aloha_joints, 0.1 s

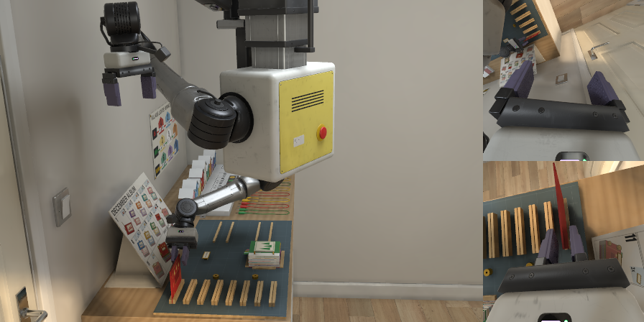R joints 36 12 -80 82 86 -55 107, 318 116 97, -41 65 -64, 84 54 0, 22. L joints 113 -12 46 137 36 101 40, 140 391 671, -3 -1 -100, -1 100 -1, 94. Torso joints 651. Base. Camera -829 1178 855, 61 -74 -27, -78 -63 -3
[1.972, -0.215, 0.795, 2.392, 0.627, 1.760, 0.703, 1.00, 0.621, 0.218, -1.391, 1.435, 1.499, -0.969, 1.870, 0.23, 0.651, 0.000, 0.000, 0.000]

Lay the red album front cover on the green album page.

[1.972, -0.215, 0.795, 2.393, 0.627, 1.759, 0.702, 1.00, 0.626, 0.209, -1.412, 1.423, 1.503, -0.948, 1.870, 0.23, 0.652, 0.000, 0.000, 0.000]
